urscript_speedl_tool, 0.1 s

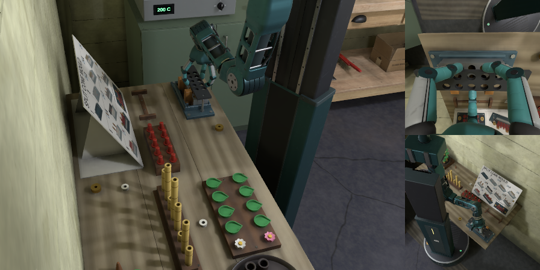R 38 837 1321, -4 100 1, -23 0 -97, 57, tips 0 -30 151, 26 15 151, -43 25 152. Base. Camera 1741, 4 64 77, 100 -6 0

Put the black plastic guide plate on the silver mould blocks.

speedl(in_tool([0.003, 0.001, 0.030, 0.00, 0.00, 0.00]), a=5)
rq_move(184)
set_thumb([0.000, 0.000, 0.000])
set_index([0.000, 0.000, 0.000])
set_middle([0.000, 0.000, 0.000])
set_base([0.000, 0.000, 0.00])
